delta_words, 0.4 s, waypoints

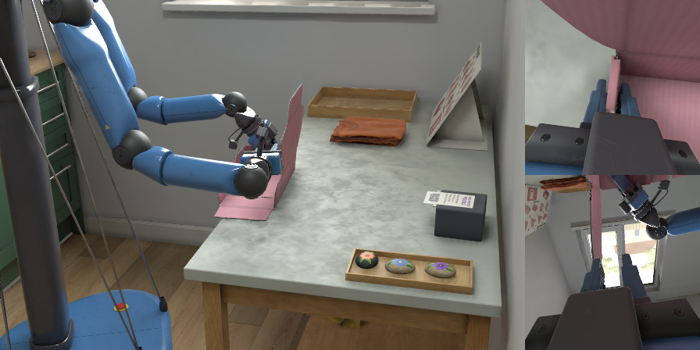R 0 604 1710, 18 2 98, -98 8 18, 27. L 43 739 2005, 63 78 -3, -25 17 -95, 19. Base. Camera 1530, -1 37 93, 100 3 0

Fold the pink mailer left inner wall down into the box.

R right 3 down 1 tipaway 0 L down 19 tipnear 2 ccw 1 tipleft 1 close 5 B500500500
